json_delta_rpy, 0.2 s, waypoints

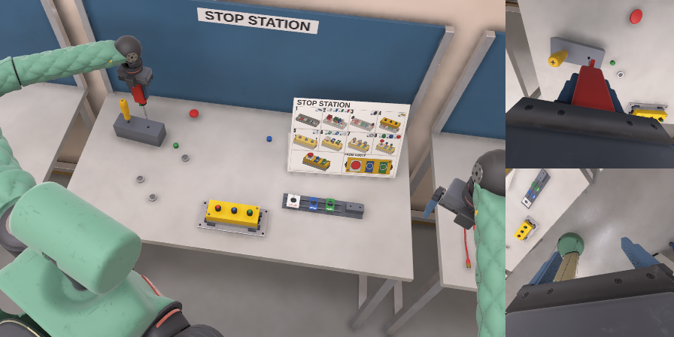R 605 -530 649, 0 0 -100, 0 -100 0, 110. L 689 561 263, 0 0 -100, 35 -94 0, 42. Base. Camera 1 -429 1525, 45 31 -84, 59 -80 2

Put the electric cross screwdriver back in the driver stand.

{"right": {"position": {"x": 0.1, "y": -0.1, "z": -0.1}, "rotation": {"roll": 0.1, "pitch": 0.0, "yaw": 0.0}}, "left": {"position": {"x": 0.4, "y": 0.1, "z": -8.2}, "rotation": {"roll": 0.4, "pitch": -0.1, "yaw": -0.4}, "grip": 0.28}}
